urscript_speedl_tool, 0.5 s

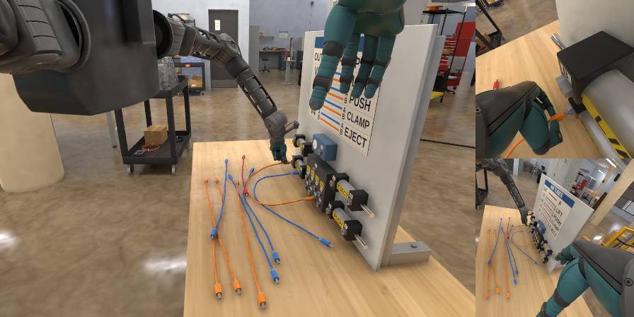R 123 62 366, -15 98 11, 60 0 80, 96, tips 15 -12 123, 21 106 124, 4 106 125, -13 107 122. L 211 525 1195, 25 92 -31, 8 -34 -94, 2, tips 17 -34 106, 19 -58 108, 7 -45 62, -10 -44 56. Base. Camera 575, 0 38 92, 100 0 0

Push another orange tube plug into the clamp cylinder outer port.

speedl(in_tool([0.000, 0.000, 0.000, 0.00, 0.00, 0.00]), a=5) # right
rq_move(0) # right
set_thumb([0.000, 0.000, 0.000]) # right
set_index([0.000, 0.000, 0.000]) # right
set_middle([0.000, 0.000, 0.000]) # right
set_ring([0.000, 0.000, 0.000]) # right
speedl(in_tool([0.012, 0.000, -0.003, -0.02, 0.01, 0.02]), a=5) # left
rq_move(255) # left
set_thumb([0.003, -0.014, -0.011]) # left
set_index([0.004, 0.012, -0.011]) # left
set_middle([0.000, 0.000, 0.000]) # left
set_ring([0.000, 0.000, 0.000]) # left
set_base([0.000, 0.000, 0.000])
